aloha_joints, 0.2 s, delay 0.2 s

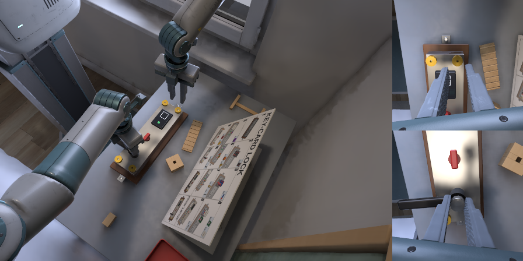R joints 78 26 -116 126 -118 73 -148, 391 -89 103, 0 0 -100, 97 -24 0, 24. L joints 98 26 -134 129 68 -54 -155, 422 143 145, 0 0 -100, 99 14 0, 28. Torso joints 776. Base. Camera 704 -259 852, -20 41 -89, 85 52 5
[1.719, 0.456, -2.342, 2.249, 1.184, -0.947, -2.699, 0.22, 1.364, 0.446, -2.030, 2.206, -2.068, 1.266, -2.587, 0.19, 0.776, 0.000, 0.000, 0.000]

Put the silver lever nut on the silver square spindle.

[1.794, 0.472, -2.325, 2.254, 1.290, -0.945, -2.770, 0.22, 1.199, 0.499, -1.837, 2.201, -2.102, 1.427, -1.634, 0.11, 0.775, 0.000, 0.000, 0.000]
